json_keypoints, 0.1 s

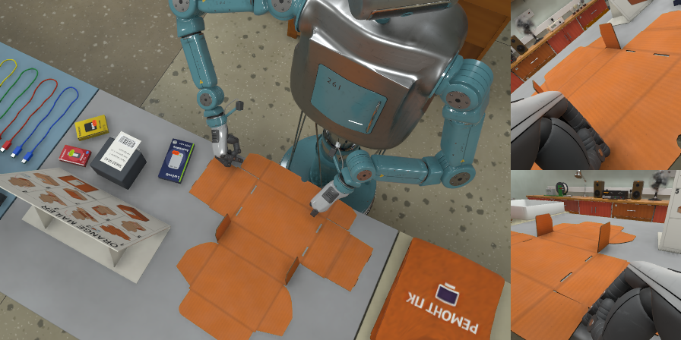R 348 -216 850, -11 62 -78, 98 17 0, 0, tips 21 44 80, 18 44 123, 6 43 74. L 347 65 854, -2 -14 -99, -99 17 -1, 0, tips 21 -44 80, 18 -42 122, 6 -44 75. Base. Camera 800 155 2170, -32 -22 -92, -54 84 -1
{"right": {"points": [361.1, -290.1, 943.6, 337.8, -217.4, 850.4, 357.5, -213.9, 850.4], "thumb": [20.9, 44.1, 80.1], "index": [17.9, 43.9, 123.2], "middle": [5.8, 43.1, 74.2]}, "left": {"points": [349.2, 81.1, 972.5, 337.2, 66.2, 853.6, 356.9, 62.8, 853.7], "thumb": [21.0, -44.2, 80.3], "index": [18.2, -42.0, 122.2], "middle": [5.9, -43.8, 74.6]}, "base": [0.0, 0.0, 0.000]}

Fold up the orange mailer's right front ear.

{"right": {"points": [362.8, -291.6, 939.0, 336.5, -207.5, 857.0, 356.2, -203.8, 856.9], "thumb": [20.9, 44.5, 80.0], "index": [16.9, 50.9, 125.2], "middle": [5.7, 43.1, 74.1]}, "left": {"points": [347.7, 79.8, 963.8, 334.3, 65.3, 845.0, 354.0, 61.8, 844.9], "thumb": [21.8, -44.7, 80.4], "index": [16.3, -51.9, 126.1], "middle": [5.8, -43.1, 73.9]}, "base": [0.0, 0.1, 0.000]}
